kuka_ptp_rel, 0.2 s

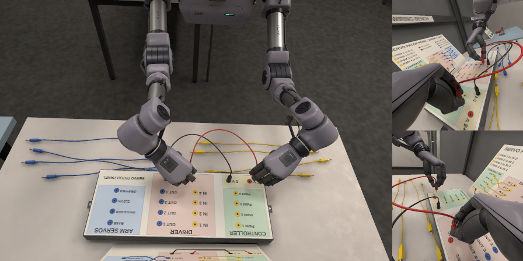R joints 67 -5 41 38 -90 -27, 690 -85 119, -30 28 -91, 71 71 -2, 4, tips 15 34 125, 21 55 126, 5 52 124, -11 48 121, -29 50 109. L joints 51 2 67 48 -86 -31, 690 121 115, -3 -40 -92, -69 67 -27, 5, tips 15 -35 124, 21 -56 125, 5 -54 125, -11 -50 121, -29 -51 110. Torso joints 354. Base. Camera 1091 -89 839, -61 3 -79, -1 100 4

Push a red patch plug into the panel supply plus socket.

R: PTP_REL {A1 -1.75, A2 -0.01, A3 0.49, A4 -0.11, A5 0.96, A6 -0.84}
R: GRIP(0.0)
L: PTP_REL {A1 -1.81, A2 -0.01, A3 1.04, A4 0.05, A5 0.56, A6 -0.55}
L: GRIP(0.0)
